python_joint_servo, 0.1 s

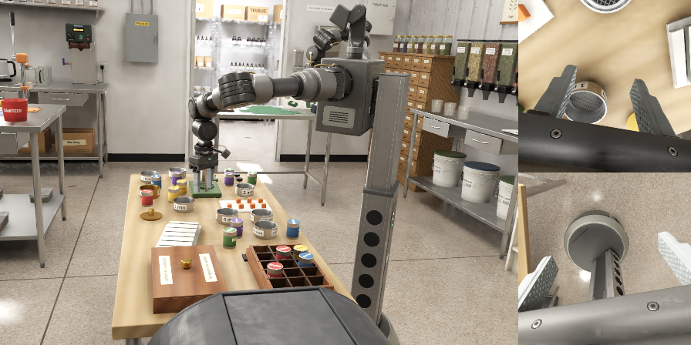R joints 163 56 -143 144 -71 30 -166, 319 -379 383, 0 0 -100, -48 -88 0, 110. L joints 88 63 -109 104 -70 -5 121, 443 457 117, 0 0 -100, 15 99 0, 60. Torso joints 815. Base. Camera -357 1881 625, 37 -89 -26, -92 -40 6
right.servo_j([2.837, 0.980, -2.496, 2.509, -1.231, 0.532, -2.901])
right.gripper.move(0.110)
left.servo_j([1.533, 1.104, -1.895, 1.810, -1.228, -0.095, 2.108])
left.gripper.move(0.060)
torso.move(0.815)
base.move(0.000, 0.000, 0.000)

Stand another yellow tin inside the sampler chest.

right.servo_j([2.834, 0.982, -2.497, 2.510, -1.230, 0.528, -2.900])
left.servo_j([1.526, 0.963, -1.876, 1.651, -1.230, -0.051, 2.099])
torso.move(0.817)
